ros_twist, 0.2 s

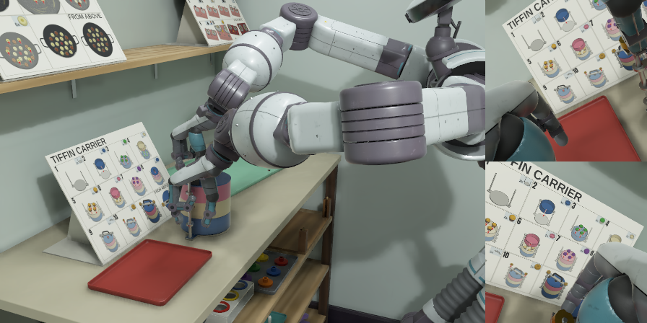R 737 151 197, -1 3 -100, 92 -39 -2, 9, tips 20 37 153, 23 78 154, 9 54 84. L 673 314 136, 0 1 -100, -100 0 0, 28, tips 21 -25 153, 22 -91 155, 9 -54 93. Base. Camera 280 1416 635, 23 -93 -29, -97 -24 1

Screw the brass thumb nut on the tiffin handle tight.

right_twist: {linear: {x: -0.004, y: 0.001, z: 0.000}, angular: {x: 0.00, y: 0.00, z: -1.97}}
right_gripper: {position: 0.000}
right_thumb: {thumb_x: -0.002, thumb_y: -0.016, thumb_z: 0.005}
right_index: {index_x: 0.000, index_y: 0.020, index_z: 0.005}
right_middle: {middle_x: 0.000, middle_y: 0.000, middle_z: -0.006}
left_twist: {linear: {x: 0.000, y: 0.000, z: 0.000}, angular: {x: 0.00, y: 0.00, z: 0.00}}
left_gripper: {position: 0.028}
left_thumb: {thumb_x: 0.000, thumb_y: 0.000, thumb_z: 0.000}
left_index: {index_x: 0.000, index_y: 0.000, index_z: 0.000}
left_middle: {middle_x: 0.000, middle_y: 0.000, middle_z: 0.000}
cmd_vel: {linear: {x: 0.000, y: 0.000}, angular: {z: 0.00}}
